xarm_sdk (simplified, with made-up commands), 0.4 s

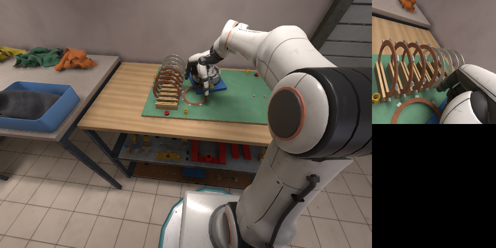R 635 171 854, -3 4 -100, 76 65 1, 100, tips 21 -16 175, 21 148 176, 9 62 106, -14 57 94, -30 55 84. Base. Head 5 52. Camera 16 164 1313, 62 6 -78, 9 -100 0
arm.set_servo_cartesian([634.7, 170.9, 854.0, 179.5, -2.9, 130.3])
arm.set_gripper_position(621)
arm.move_thumb(21.2, -16.0, 174.9)
arm.move_index(21.4, 148.0, 176.3)
arm.move_middle(8.8, 61.9, 105.7)
arm.move_ring(-13.7, 57.2, 93.7)
arm.move_little(-30.4, 55.3, 84.2)
base.move(0.0, 0.0, 0.0)
head.move(5.3, 51.6)

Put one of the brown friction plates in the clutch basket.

arm.set_servo_cartesian([634.7, 168.6, 850.1, 179.2, -3.3, 132.3])
arm.set_gripper_position(620)
arm.move_thumb(21.3, -16.1, 174.9)
arm.move_index(21.5, 148.0, 176.4)
arm.move_middle(8.8, 61.9, 105.8)
arm.move_ring(-13.7, 57.2, 93.8)
arm.move_little(-30.1, 55.4, 84.2)
base.move(0.0, -0.1, 0.0)
